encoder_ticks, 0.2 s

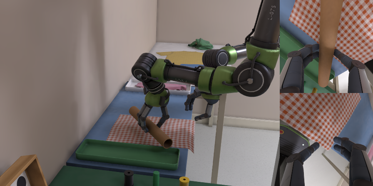R joints -45 -28 115 12 -78 81, 285 -78 843, 49 -18 -85, 63 -61 49, 37, tips 0 -27 145, 12 27 146, -12 27 146. L joints -16 0 92 27 -108 57, 429 85 842, 16 5 -99, -78 -60 -16, 33, tips 0 25 145, 12 -25 146, -12 -25 146. Torso joints 729. Base. Camera 260 1140 1365, 19 -92 -34, -98 -20 1
1533,1729,3361,2180,1160,2970,37,0,-27,145,12,27,146,-12,27,146,1867,2051,3097,2359,818,2698,33,0,25,145,12,-25,146,-12,-25,146,729,0,0,2048

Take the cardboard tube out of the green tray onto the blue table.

1475,1697,3362,2111,1178,2913,35,0,-26,145,12,24,146,-12,25,146,1806,2057,3089,2322,800,2631,18,0,15,142,12,-16,144,-12,-15,144,729,0,0,2048
